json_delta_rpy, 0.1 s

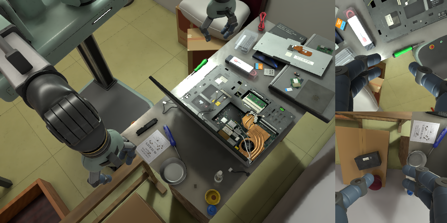R 627 -234 271, 0 0 -100, 0 100 0, 42, tips 0 -35 146, 12 24 147, -12 24 147. L 558 312 198, 0 0 -100, -56 -83 0, 42, tips 0 36 146, 12 -23 147, -12 -23 147. Camera 864 -259 828, -36 32 -87, 78 62 -10

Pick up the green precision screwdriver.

{"right": {"grip": 0.25, "thumb": {"thumb_x": 0.0, "thumb_y": -1.0, "thumb_z": 0.0}}, "left": {"position": {"x": -3.2, "y": -0.8, "z": -5.6}, "rotation": {"roll": 0.0, "pitch": 0.0, "yaw": -3.0}, "grip": 0.23, "thumb": {"thumb_x": 0.0, "thumb_y": -3.5, "thumb_z": 0.2}, "index": {"index_x": 0.0, "index_y": 1.1, "index_z": 0.4}, "middle": {"middle_x": 0.0, "middle_y": 1.1, "middle_z": 0.4}}}
